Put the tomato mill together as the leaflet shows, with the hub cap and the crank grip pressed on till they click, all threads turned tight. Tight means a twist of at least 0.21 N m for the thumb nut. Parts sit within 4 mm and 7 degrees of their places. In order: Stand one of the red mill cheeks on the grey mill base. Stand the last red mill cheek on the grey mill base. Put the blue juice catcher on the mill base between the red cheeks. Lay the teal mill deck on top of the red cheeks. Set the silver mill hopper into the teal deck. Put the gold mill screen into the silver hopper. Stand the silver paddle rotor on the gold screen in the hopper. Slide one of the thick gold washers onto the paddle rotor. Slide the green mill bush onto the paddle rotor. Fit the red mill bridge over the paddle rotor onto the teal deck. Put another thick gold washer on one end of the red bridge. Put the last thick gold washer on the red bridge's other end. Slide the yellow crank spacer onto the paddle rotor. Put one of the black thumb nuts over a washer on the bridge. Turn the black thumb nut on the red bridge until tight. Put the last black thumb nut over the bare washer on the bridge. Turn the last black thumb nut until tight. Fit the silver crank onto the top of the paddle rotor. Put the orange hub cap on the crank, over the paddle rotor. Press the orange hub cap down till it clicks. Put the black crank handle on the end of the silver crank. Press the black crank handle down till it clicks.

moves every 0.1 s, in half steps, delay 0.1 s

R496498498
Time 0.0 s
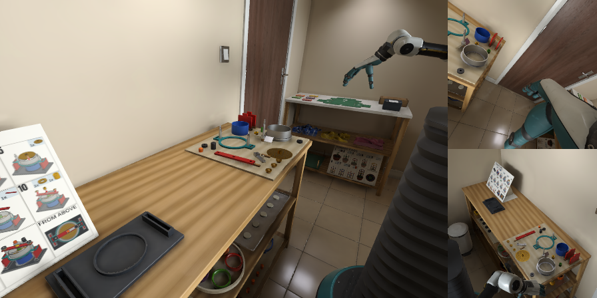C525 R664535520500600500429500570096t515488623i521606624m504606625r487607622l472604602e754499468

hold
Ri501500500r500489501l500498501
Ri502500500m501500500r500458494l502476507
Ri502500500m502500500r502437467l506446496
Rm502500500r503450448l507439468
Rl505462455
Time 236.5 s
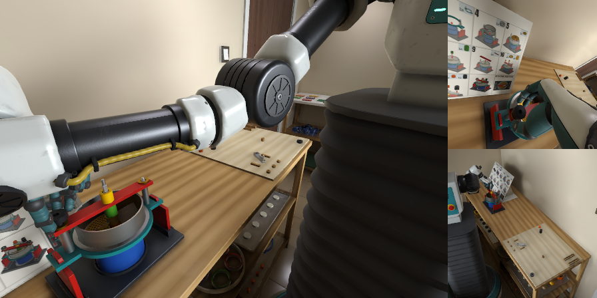C525 R432561317496600497473502596038t515519625i524573626m506572625r490541558l478540553e512514333

R503494499503500499500r500501505l500501504
R503496497505500493500r500499505l501499504
R502496496506496492500r500499505l501499504
R503496497504490495500r500500502
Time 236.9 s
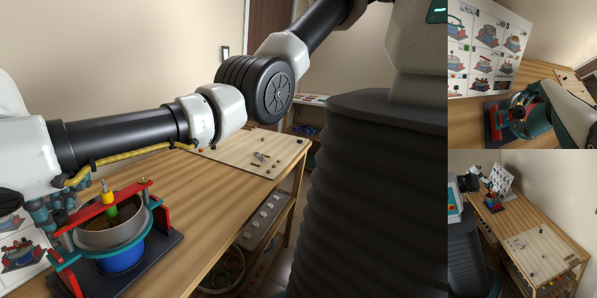C525 R432561317499600499473501596036t515521625i524572626m506572625r490541564l478539558e510511332

R503496499503472499500r500500501
R504496502500448500500
R504496502500426500500
R504496502500410500500
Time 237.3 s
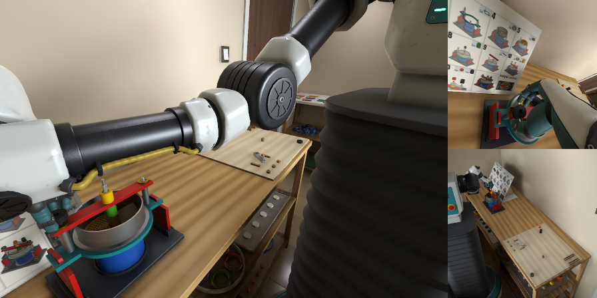C525 R432561316501600500441500581036t515521625i524572626m506572625r490540566l479539559e516521337

R502496501500402500500
R502496501500400500500
R502496501499400502500
R503496499499400502500
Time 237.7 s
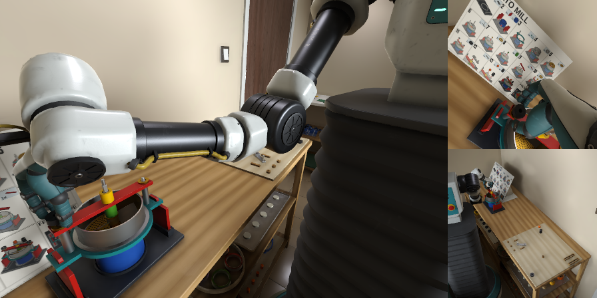C525 R432561317501600500405500532036t515521625i524572626m506572625r490540566l479539559e524533349

R503498499500400500500
R503496499500400500500
R502496501500400500500
R502496501500398500500
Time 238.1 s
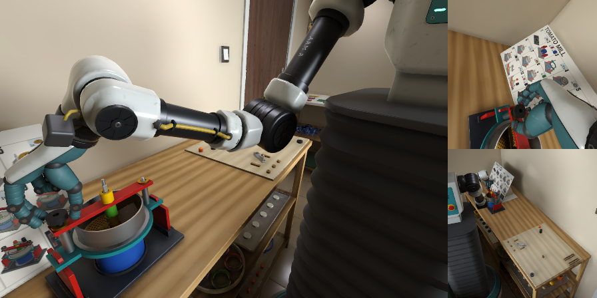C525 R432561316500600501408500462036t515521625i524572626m506572625r490540566l479539559e521535364

R503496499498400499500
R503496499499400497500
R503496499499398497500
R503496499499400497500
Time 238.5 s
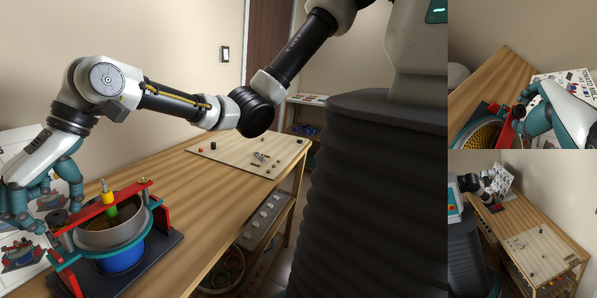C525 R432561316499600500456500410036t515521625i524572626m506572625r490540566l479539559e509528372

R502496501499404497500
R502496501501414498500
R503494499500434500500
R505494498498458499500
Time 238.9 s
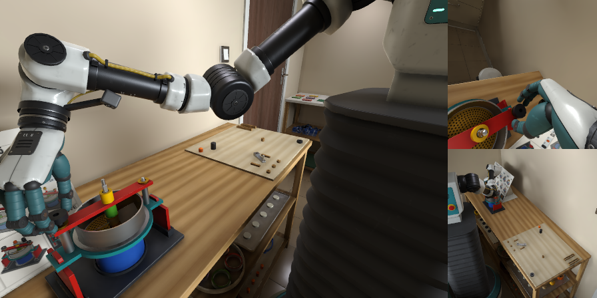C525 R432561316500600500524500403036t515521625i524572626m506572625r490540566l479539559e498515364

R506494501500480500500
R506496502500492500500
R504496502
hold
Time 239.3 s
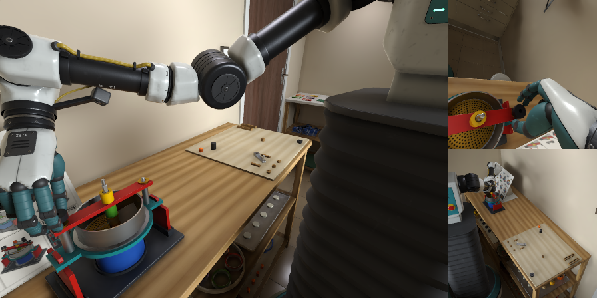C525 R432561316500600499533499406036t515521625i524572626m506572625r490540566l479539559e496512362

hold
hold
Rt500506500i500493500m500495500
R504496500501502503500
Rt500506500i500493500m500495500
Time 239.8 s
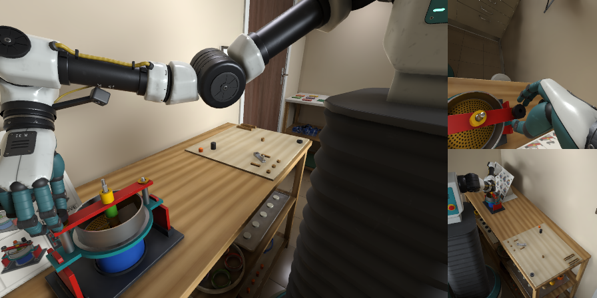C525 R432561316500600499533499406030t515524625i524569626m506569625r490540566l479539559e496512362

Rt500501500i500493500m500495500
Ri500495500m500495500
Ri499498499m500497500
Rt501509498i499496498m500499499
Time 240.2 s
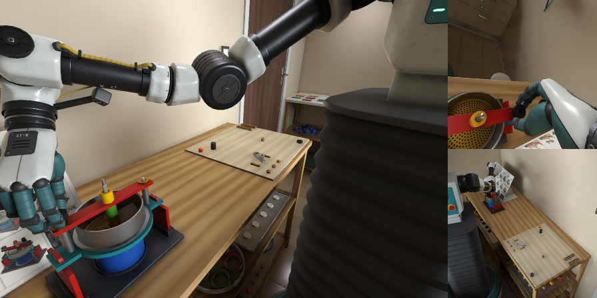C525 R432561316499600500532500405024t515525625i524563626m506564626r490540566l479539559e497513362

Rt501515496i499494498m500497498r500500497l500501498
R502496501500506500500t501518495i499491497m500495497l501500497
R502496501500518500500m500494498r500500497l501500497
R503496499500540500500t501515496r500500497l501501497
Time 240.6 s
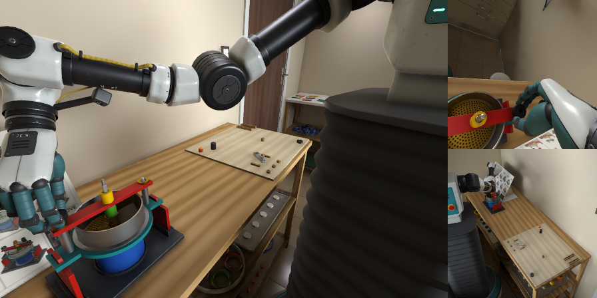C525 R432561316500600500527500404021t515528624i525563625m507565625r490540563l479539557e498514363

R503496499502564501500i498491498m499493498r500500497l501500498
R504496502502584501500r500500497l500500498
R504496502499596502500t503515496r500500497l500500498
R503496499499600502500
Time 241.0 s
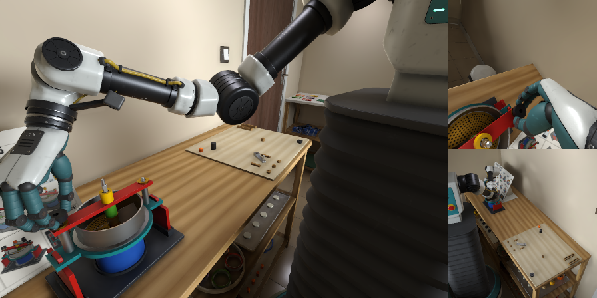C525 R432561316500600501472501404021t514527624i524563626m506565625r490540560l479539554e508526372

R503496499500600500500r500501497l500501498
R503496499500600500500
R503496499500600500500
R502496501502602501500r499501499l500501499
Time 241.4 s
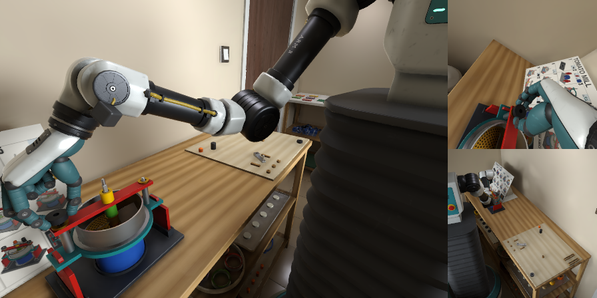C525 R432561316500600500416500446021t514527624i524563626m506565625r490541557l479540552e519534366

R502496501502602501500
R503496499502602501500
R503496499502602501500r500502499
R504496500502600501500
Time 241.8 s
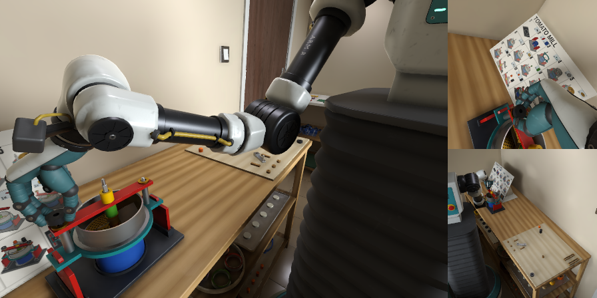C525 R432561316500600500401500515021t514527624i524563626m506564625r490542556l478541551e524533351

R504496502503602499500
R504496502501602498500
R503496499500600500500
R503496499500592500500
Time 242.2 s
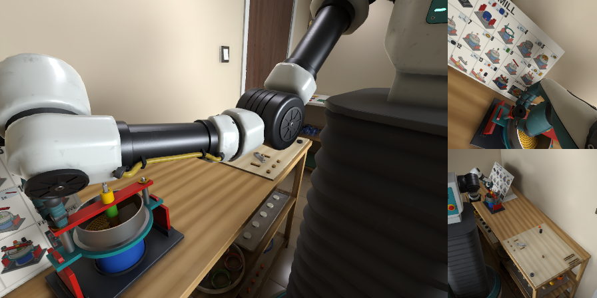C525 R432561316500600500435501576021t514527624i524563626m506564625r490543556l478541551e517523338

R504496500500580500500
R504496500500554500500
R506494501500530500500t502512497i499494498m500495498
Rt501504499i500498499m500498499
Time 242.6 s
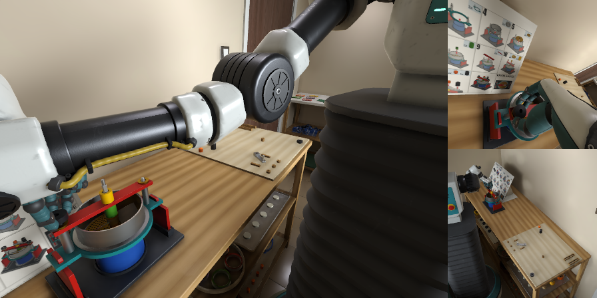C525 R432561316500600500472500596022t514527624i524563626m506565625r490543556l478541551e510510331

R504496502500500500500t500499500i500501500m500501500
R502496501500494500500t500497500i500503500m500503500
R503496499500484500500t500495500i500505500m500505500
R503496499500460500500t500494500i499509500m500506500r500498504l500500503
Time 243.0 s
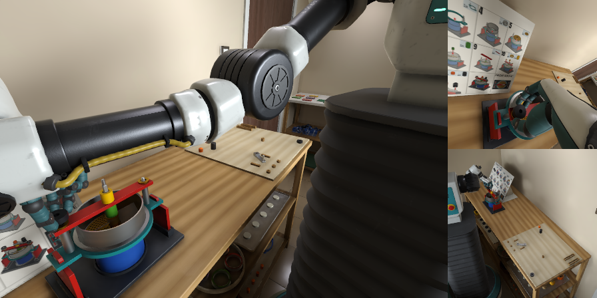C525 R432561316500600500468500595028t514524624i525566626m506568625r490543556l478541551e511511332

R503498499500436500500t501497500i499506500l500499503
R504498502500416500500t501500500r500498507l501498506
R504496502500404500500r500500504
R504496502500400500500r500500504l500500503
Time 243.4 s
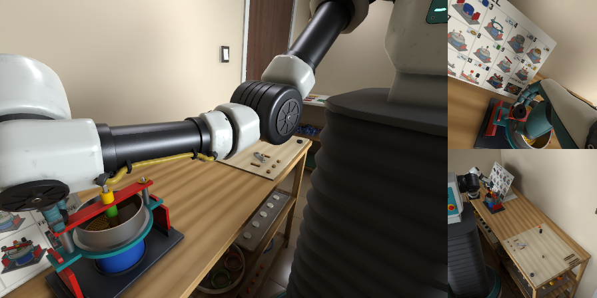C525 R432561316501600500423501563036t515521624i524572626m506572625r490541562l479539557e520526341

R502496501500400500500l500500502
R500496500500402500500r500500502l500500502
R501496498500402500500
R503496499500398500500r500499501
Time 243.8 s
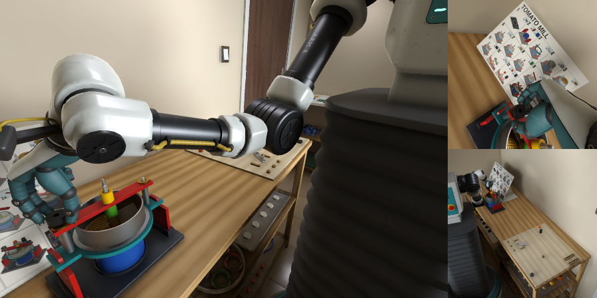C525 R432561316501600501401501488036t515522624i524572626m506572625r490541565l478539559e523534354

R503496499499400502500r500499501
R503496499499400502500
R503498499498400499500
R503496499499398497500
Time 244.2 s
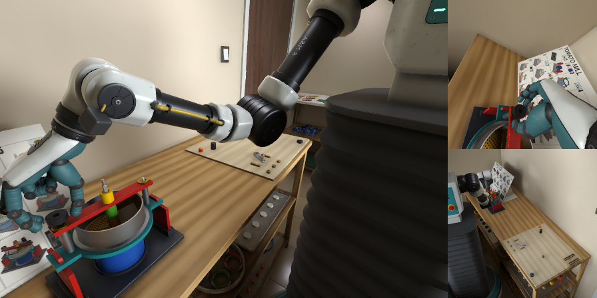C525 R432561316499600501427500432036t515522624i524572626m506572625r490540566l478539559e517533369

R502496501501400498500
R502496501501400498500
R502496501499402497500t500505500i500493500m500495500
R503494499498408499500
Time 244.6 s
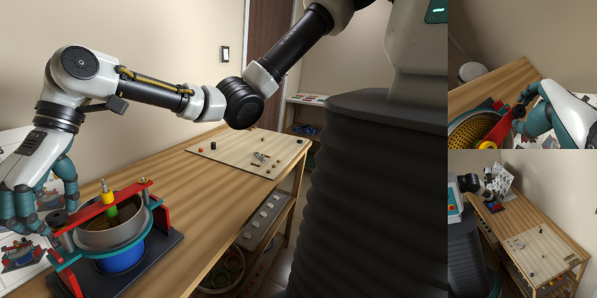C525 R432561316499600501490501401033t515523624i524571626m506571625r490540566l478539559e504523370

R504496500498422499500t500505500i500493500m500495500
R504494500500444500500t500504500i500495500m500495500
R504494500500468500500t500499500i500498499m500495500
Rm500494500
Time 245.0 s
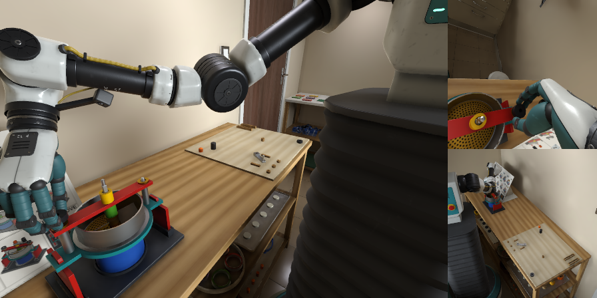C525 R432561316499600500531500405024t516526625i524565626m506565626r490540566l478539559e497513362

Rt499507499i499494499m500499499
Rt500513497i499492499m500498498r500500497l501500498
Rt500514497m500497498
Ri499492498m500495498r500500497l501500497
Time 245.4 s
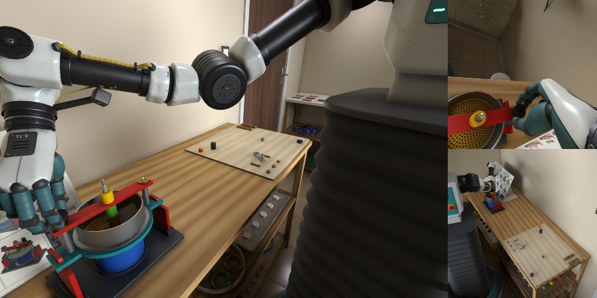C525 R432561316499600500532500405022t516527625i524564626m506564625r490540564l479539558e497512362

Rr500500497
Rr500500497l501500498
R504494502r500500497l500500498
Rt500513497m500495498r500500497l500500498
Rl500500498
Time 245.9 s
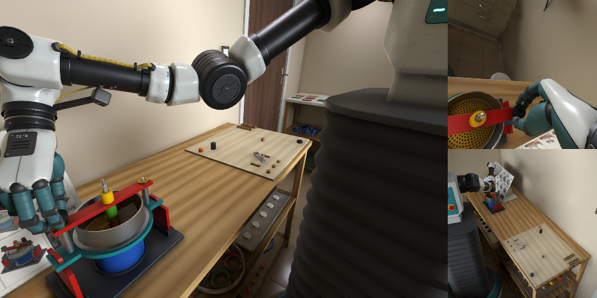C525 R432561316499600500532500405022t516527625i524564626m506564625r490540560l479540555e497513362

Ri499491498m500494498r500501498l500501498
Rr500501498l500501498
R504496500500502500500t500514496i498491497
R504496500500508500500i498491497r499501499l500501499
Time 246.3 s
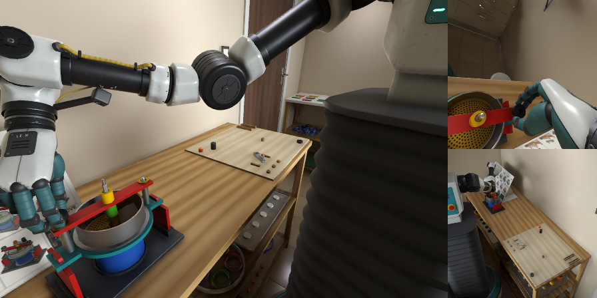C525 R432561316499600500531500405022t516527625i524563626m506564625r490541557l478541552e497513362

R502496501500528500500t500515496l500501499
R502496501500554500500r500501499
R504496502502576501500t502515496m499493497r500502499
R504496502502590501500t503516496
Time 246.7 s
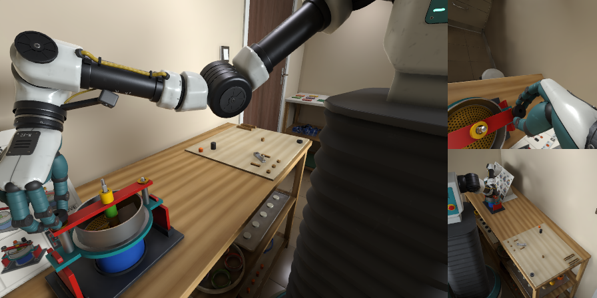C525 R432561316500600501497501400022t514527624i524563626m506564626r490542556l478542551e503521369

R503496499499598502500
R503496499499600502500m500493497
R503496499500600500500
R503496499500602500500
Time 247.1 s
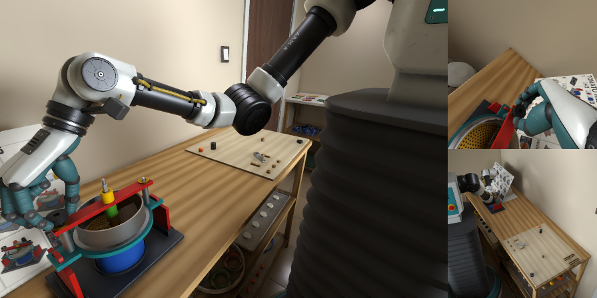C525 R432561316500600501433501425022t515527625i524563626m506564625r490543556l478542551e515532370

R503496499500602500500
R503496499502600501500
R503496499502600501500
R504494500502602501500
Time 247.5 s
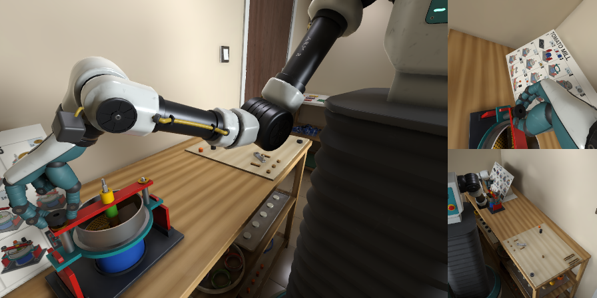C525 R432561316501600500401501488022t515527625i524563626m506564625r490543556l478542551e523535357

R504494500502602501500
R503496499503600499500
R503496499503600499500
R504494500501602498500
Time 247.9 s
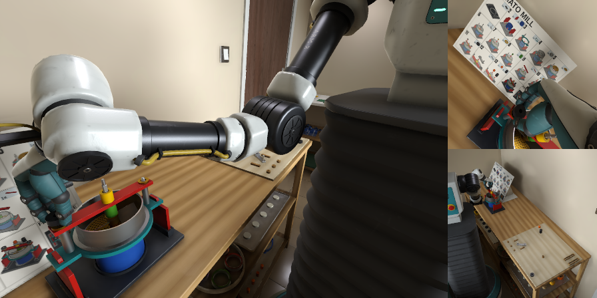C525 R432561316501600500423501564022t514527625i524563626m506564625r490543556l478542551e521528342

R504494500500598500500
R503494499500588500500t504516495i498491497
R504494500502568501500
R504494502502542501500
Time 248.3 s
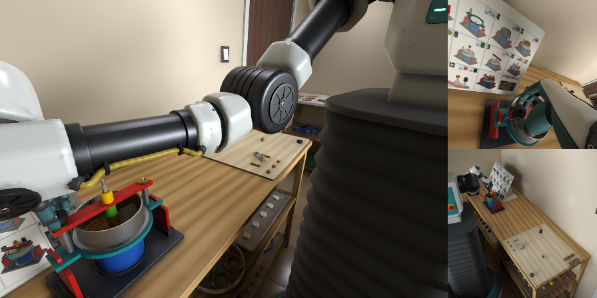C525 R432561316500600500465500594022t515527624i524563626m506564625r490543556l478542551e511513332

R504494502500520500500t502508498i499495499m500496499
Rt499500500i500499500m500500501
R504494500500496500500t499498500i500502500m500502500
R504494500500490500500t500496500i500504500m500504500
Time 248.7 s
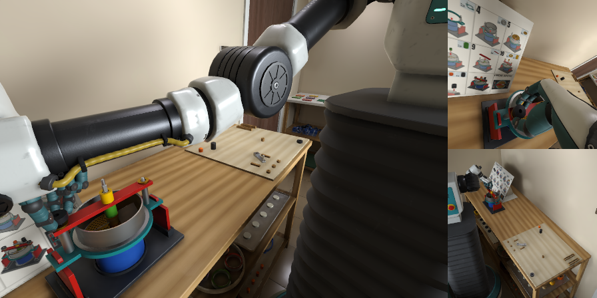C525 R432561317500600500472500596025t515525625i524565626m506565626r490543556l478542551e510510331

R503496499500472500500t500494500i500510499m500508499r500499502l500499501
R503496499500448500500t500495500i500508499m500506500r500497503l501498503
R504500502501424498500t500499500i500504500r500498506l501498505
R504498502500410500500r500499504l500499503
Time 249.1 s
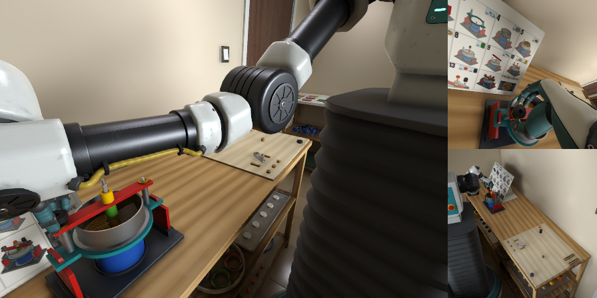C525 R432561316501600500442501581038t515520625i524573625m506572626r490540559l479540554e516520336

R504496502500402500500i500499500l500500502
R502496501500400500500r500500502l500500502
R500496500500400500500
R503498499500400500500r500500502
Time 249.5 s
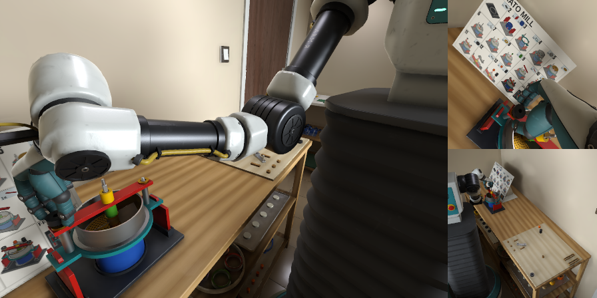C525 R432561317501600500403501524036t515521624i524572625m506572626r490540563l478539557e523532349

R503496499500400500500r500500502l501500502
R503496499500400500500r500500502
R503496499500400500500r500500502
R503498499498400499500l500500501
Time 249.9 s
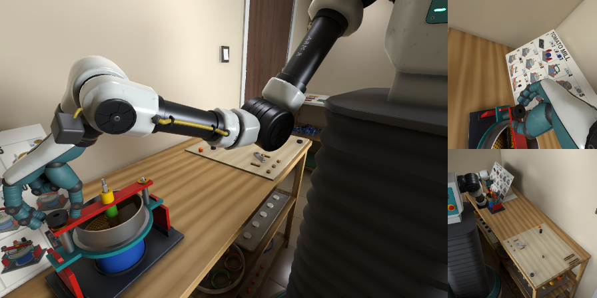C525 R432561316500600502411501454036t515521624i524572625m506572626r490540565l479539559e521535363

R502496501498400499500
R502496501498400499500
R503496499499398497500
R503496499499398497500
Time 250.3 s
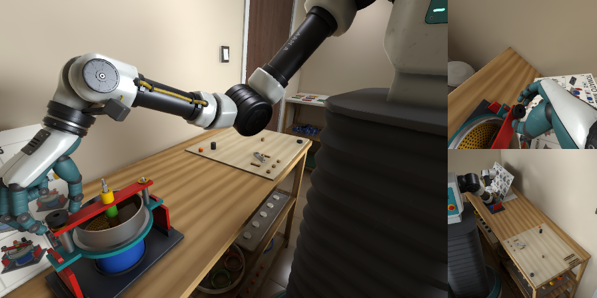C525 R432561316499600501463501407036t515521624i524572625m506572626r490540566l479539559e510528372

R503494499499404497500t500505500i500495500m500494500
R502494501501412498500
R504494500500432500500t500505500i500495500m500494500
R504494500498458499500t500505500i500495500m500494500
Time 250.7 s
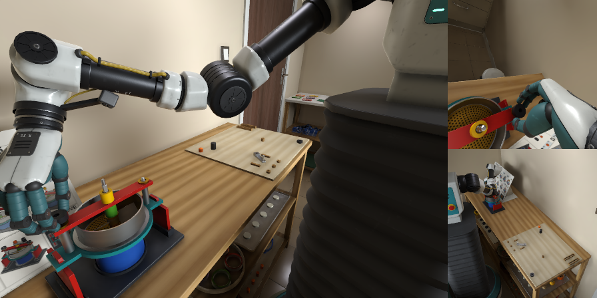C525 R432561316499600501524501403026t515526625i524567625m506567626r490540566l479539559e498515364

R506496501500480500500t500500499i500495500m500494500
Ri500494500m500499500
Rt500506498i499498499m500498498
Rt500513498i499498499m500496498r500500498l500500498
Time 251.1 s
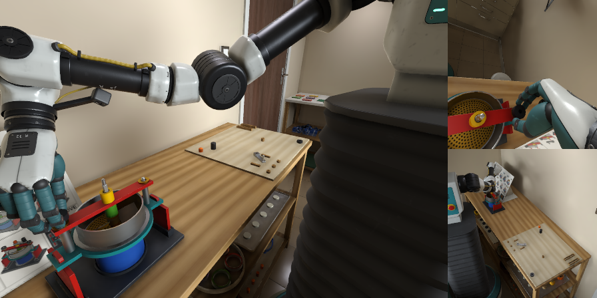C525 R432561316499600500532501405024t515525624i524564626m506564626r490540566l479539559e497513362

R502496501t501516497i499496498m500494497r500500497l501500497
Rt500512498i499496499m500494498
Rt500510498r500500497l501501497
R504496500500504500500r500500497
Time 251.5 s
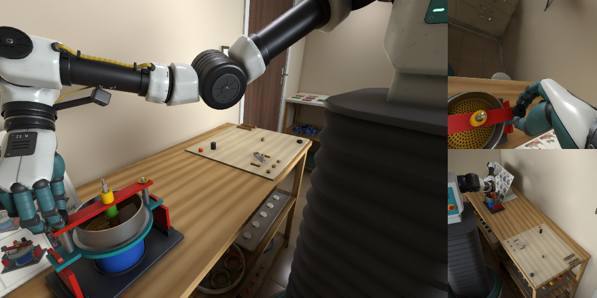C525 R432561316499600500532501405022t515527624i524565625m506565626r490540562l479539556e497512362

R503496499500510500500l500500498
R502496501500528500500r500500497l500500498
R502496501500552500500
R504496502499576502500r500501497l500501498
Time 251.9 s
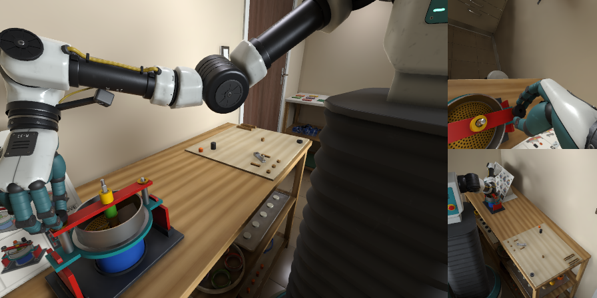C525 R432561316500600501512501401022t515527624i524565626m506565626r490540559l479540553e500518366

R504496502499590502500t501511497i499495498l500501498
R504496500499598502500t501512497m500493497
R503496499500600500500t501513497i499494498m500492497r499501499l500501499
R503496497500602500500l500501499
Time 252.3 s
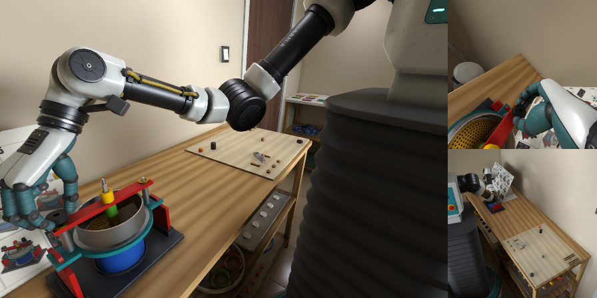C525 R432561317500600501448501415022t515528624i524565625m506565626r490541557l478541552e512530372

R501496498500600500500t501514496i499493498r500501499
R503496499499602502500m499491497r500501499
R502496501501602503500
R502496501502600501500
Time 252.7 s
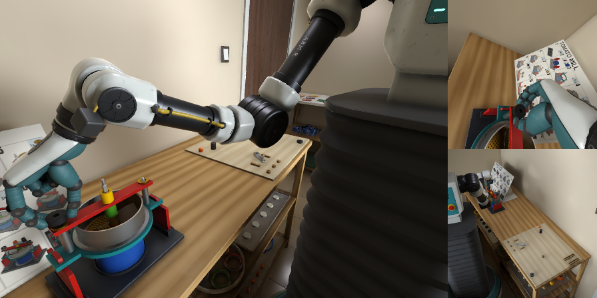C525 R432561316500600500404500471022t515528624i524564625m506565626r490542556l478542551e522535361

R503496499502600501500
R502496501502600501500
R502496501500602500500
R504496502500602500500
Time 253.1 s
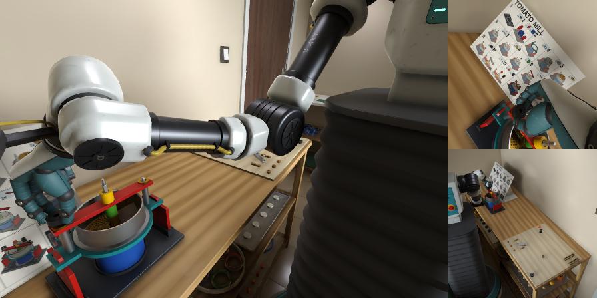C525 R432561316501600500409501541022t514527624i524564625m506564626r490543556l478542551e523530346

R504496500502600501500
R504494500502596501500
R503494499500588500500
R504494500500568500500
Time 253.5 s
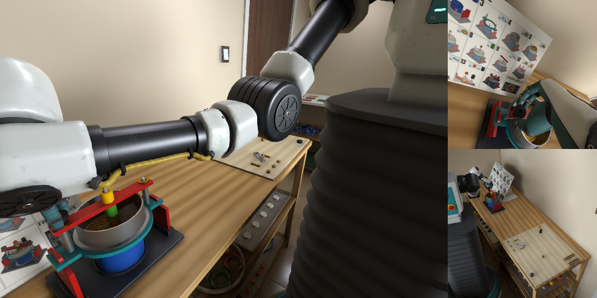C525 R432561316500600500455500589022t514528624i524564625m506564626r490543556l478542551e513516334

R504494502500542500500
R504494502500518500500t501507498i500497499m500496498
Rt501500500i500501500m500499500
R504494500500498500500t500498500i500502500m500502500
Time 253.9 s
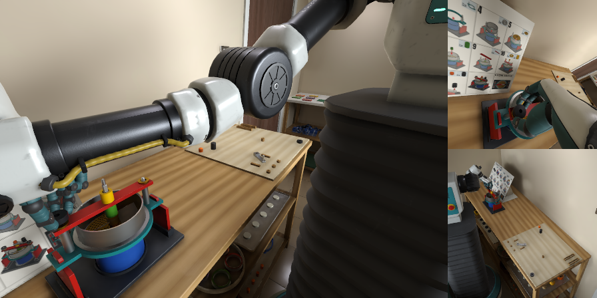C525 R432561316501600500473500596023t514527624i524565625m506565626r490543556l478542551e509510331

R504496500500490500500t500496500i500504500m500504500
R503498499500472500500t500495500i500506500m500508499r500499502l500499501
R503498499500448500500m500506499r500497503l501497503
R504496502500426500500t500499500r500498506l500499504
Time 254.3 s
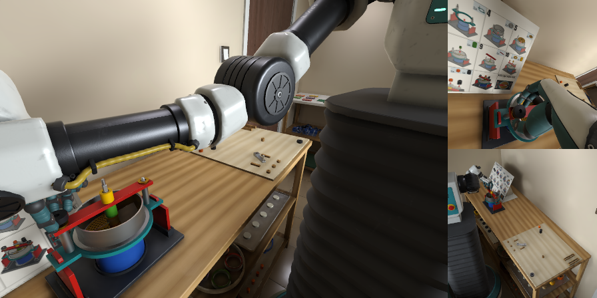C525 R432561316501600500454500589035t514522624i524570625m506572625r490541558l478540552e513516334

R504496502500410500500r500499504l500499503
R502496501500402500500m501500500r500500503l500501504
R502498501500400500500r500500502l501499504
R502496501500400500500m500499500r500500502l501499504
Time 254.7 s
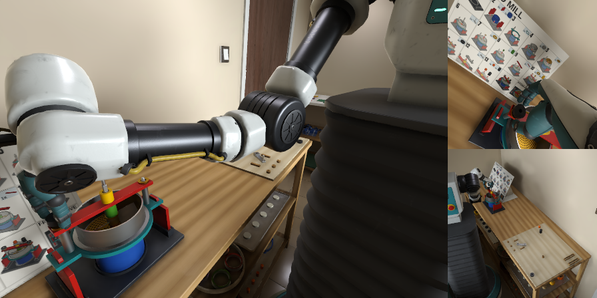C525 R432561317501600500409501541035t515522624i524571625m506573625r490540562l478540557e522530346

R503496499500400500500r500500502
R503496499499400502500r500500502
R502498501500400500500r500500502
R502498501500400500500
